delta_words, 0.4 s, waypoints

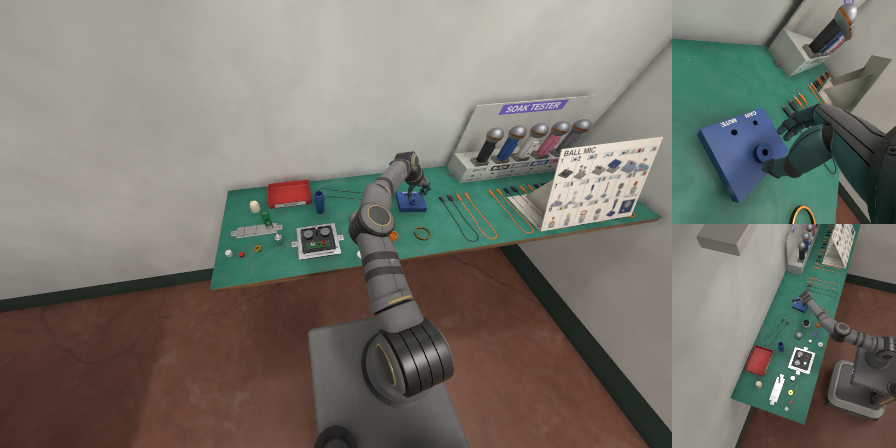R 318 622 651, -1 100 0, 94 1 34, 40, tips 13 13 105, 20 66 105, 5 66 105. Base. Camera 1470, 0 78 63, 100 0 0

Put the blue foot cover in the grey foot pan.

R right 1 down 33 away 1 tipright 1t500500500i500500500m500500501
